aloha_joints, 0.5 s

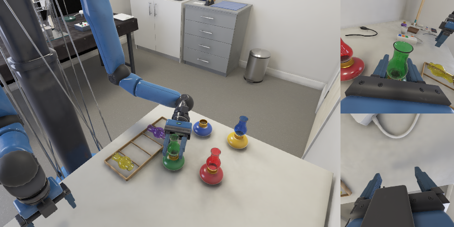R joints 7 -1 114 0 -113 -7, 415 -259 54, 0 0 -100, 0 -100 0, 94. L joints 14 2 85 75 -77 91, 535 113 78, 44 -86 -26, -89 -46 0, 46. Torso joints 686. Base. Camera 839 -258 654, -50 59 -64, 76 65 0
[0.246, 0.042, 1.478, 1.316, -1.339, 1.584, 0.49, 0.130, -0.017, 1.992, 0.001, -1.974, -0.127, 1.00, 0.686, 0.000, 0.000, 0.000]

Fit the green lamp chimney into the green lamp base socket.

[0.247, 0.048, 1.442, 1.324, -1.331, 1.550, 0.39, 0.129, -0.015, 1.989, 0.001, -1.974, -0.127, 1.00, 0.685, 0.000, 0.000, 0.000]
